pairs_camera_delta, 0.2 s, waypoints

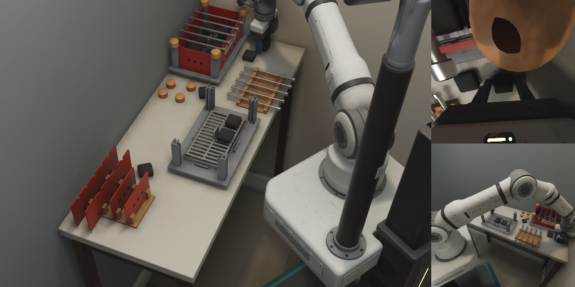R 160 -333 2016, 3 63 78, 50 -68 53, 54. Base. Camera 1271, 0 -68 -73

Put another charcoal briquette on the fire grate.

position x=+0 y=+0 z=+0 grip=-17 | base forward=+0 left=+0 turn_left=+0.0
